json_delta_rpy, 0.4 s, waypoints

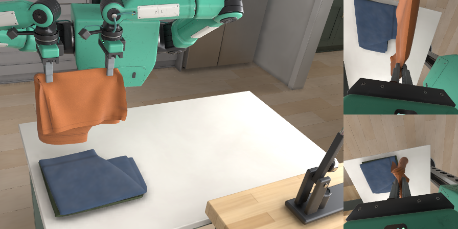R 401 -266 325, -5 -1 -100, -99 -16 5, 8. L 371 -74 326, -5 -1 -100, -99 -15 5, 7. Base. Camera 1495 -277 885, -79 31 -53, 30 95 12

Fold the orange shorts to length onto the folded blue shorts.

{"right": {"position": {"x": 1.0, "y": 3.2, "z": -17.1}, "rotation": {"roll": -1.2, "pitch": 6.2, "yaw": 0.3}, "grip": 0.05}, "left": {"position": {"x": -0.4, "y": 4.2, "z": -17.2}, "rotation": {"roll": -1.0, "pitch": 6.7, "yaw": 0.4}, "grip": 0.05}, "base": {"forward": 0.0, "left": -0.3, "turn_left": 0.0}}
